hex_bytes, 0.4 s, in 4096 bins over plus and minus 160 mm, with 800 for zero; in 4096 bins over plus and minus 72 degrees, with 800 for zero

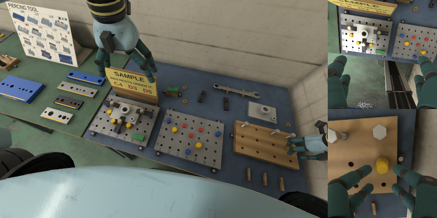R 556 572 117, 0 100 0, 94 0 -33, 33, tips 19 -25 131, 19 25 131, -19 24 131, -19 -24 131. L -95 258 262, 0 100 0, 99 0 -15, 112, tips 19 66 131, 19 -66 131, -19 -66 131, -19 66 131. Base. Camera 634, 0 87 49, 100 0 0

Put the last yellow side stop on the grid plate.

7FA7F984E800800800B42800800800800800800800800800800800800800800800800800800000800800800800800800800800800800800800800800800
